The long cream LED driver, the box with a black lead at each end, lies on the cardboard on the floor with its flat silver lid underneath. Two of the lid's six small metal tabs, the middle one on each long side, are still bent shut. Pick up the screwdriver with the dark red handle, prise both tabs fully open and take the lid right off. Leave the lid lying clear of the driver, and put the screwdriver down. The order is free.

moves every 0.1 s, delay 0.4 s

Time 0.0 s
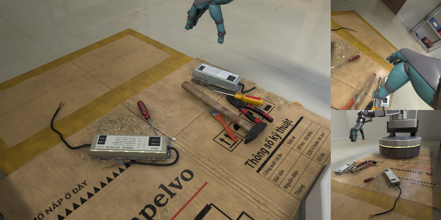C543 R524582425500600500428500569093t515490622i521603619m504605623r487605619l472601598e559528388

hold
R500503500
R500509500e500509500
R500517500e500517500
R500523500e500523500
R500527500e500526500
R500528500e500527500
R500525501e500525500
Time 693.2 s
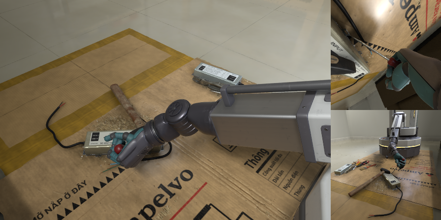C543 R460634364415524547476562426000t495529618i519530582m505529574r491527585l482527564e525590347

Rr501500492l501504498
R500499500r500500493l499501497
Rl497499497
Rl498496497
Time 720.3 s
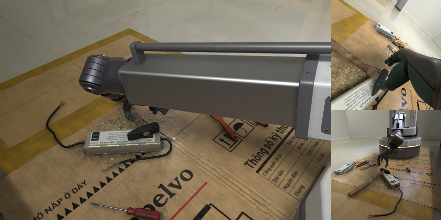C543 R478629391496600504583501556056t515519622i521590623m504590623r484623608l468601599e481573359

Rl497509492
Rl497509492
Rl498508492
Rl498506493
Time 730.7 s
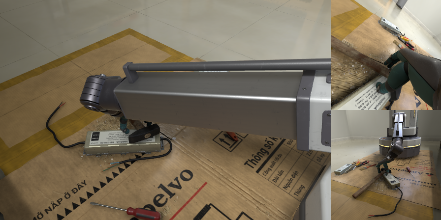C543 R475644393495600506583501555057t515510622i521582623m504582623r482641593l461621581e477586361

Rt499502500i501492501m499492502
Rt498521499i501492500m499492502
Rt495523498i500491499m500491501
Rt497518498i500489499m500491501
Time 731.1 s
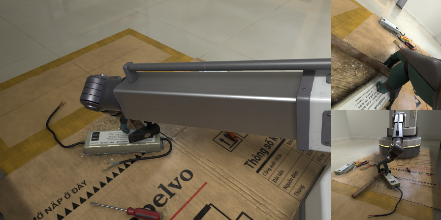C543 R475644393495600506583501555053t515511622i521579623m504579623r482641593l461621581e477586361

Rt500508499i500491499m500491501
Rt503502500m500489499
Rt504504500i500495500m500490499
Rt504505499
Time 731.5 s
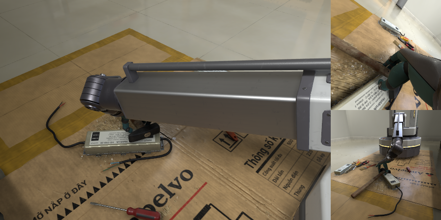C543 R475644393496600506583500555030t511527621i522571624m503572626r482641593l461621581e477586361

Rm500492498
Rt501504499
Rt500504499m499493498
Rt498504499
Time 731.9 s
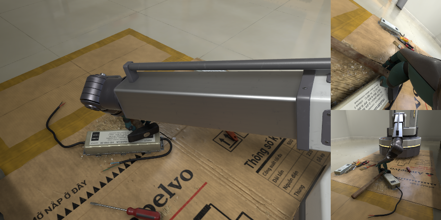C543 R475643394496600506583500555024t513530621i523568624m503570628r482641593l461621581e477586361

hold
hold
hold
hold
hold
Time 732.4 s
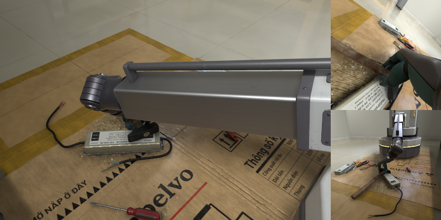C543 R475643394496600506583500555024t513530621i523568624m503569628r482641593l461621581e477586361

R499497497501500502500
R500492497502500503500
R500488497503500503500
R500486499503500502500t502504499m500493499
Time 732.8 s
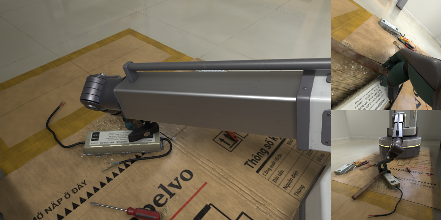C543 R475643394496600506583500555024t513531621i523568624m503569628r482641593l461621581e477586361

R499487499503500502500t502504500i500497500m500493499
R500488500503501502500t502503500m500494500
R500492500t500502500m500496500
R500497500500500501500
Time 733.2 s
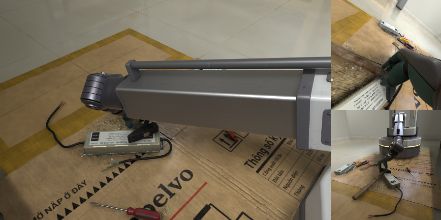C543 R475639393493599510583500556017t512534620i523564623m502566627r482641593l461621581e479582358

hold
hold
hold
hold
